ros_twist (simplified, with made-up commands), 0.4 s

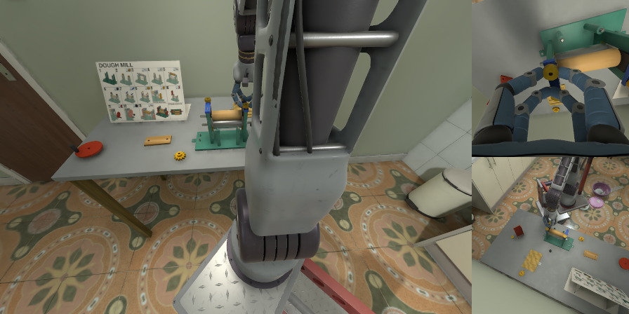R 608 -335 192, 9 -15 -98, 85 53 0, 18, tips 19 -16 146, 18 18 146, -18 4 145, -18 -5 145. Base. Head -51 47. Camera 291 128 480, 43 -53 -73, -78 -62 0

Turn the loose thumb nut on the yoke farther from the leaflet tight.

twist: {linear: {x: -0.034, y: -0.002, z: -0.003}, angular: {x: -0.01, y: 0.00, z: -1.93}}
gripper: {position: 0.004}
thumb: {thumb_x: 0.000, thumb_y: 0.000, thumb_z: 0.000}
index: {index_x: 0.000, index_y: 0.000, index_z: 0.000}
middle: {middle_x: 0.000, middle_y: 0.000, middle_z: 0.000}
ring: {ring_x: 0.000, ring_y: 0.000, ring_z: 0.000}
cmd_vel: {linear: {x: 0.000, y: 0.000}, angular: {z: 0.000}}
head: {pan: 0.00, tilt: 0.00}
